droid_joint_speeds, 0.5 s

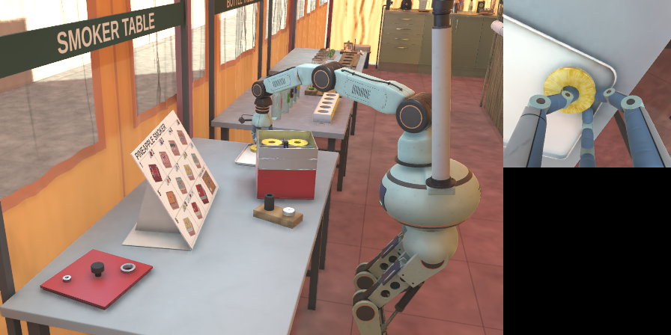R joints 30 67 40 4 65 65, 584 -351 21, 1 -1 -100, -11 -99 0, 26, tips 0 -22 147, 17 10 146, -18 11 147. Torso joints 270. Base. Camera 149 1821 785, 20 -91 -37, -97 -22 2

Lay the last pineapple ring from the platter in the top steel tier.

[-0.03, -0.22, 0.26, -0.01, -0.04, 0.05, 0.92, 0.000, 0.000, 0.000, 0.000, 0.000, 0.000, 0.000, 0.000, 0.000, 0.000, 0.000, 0.000, 0.000]
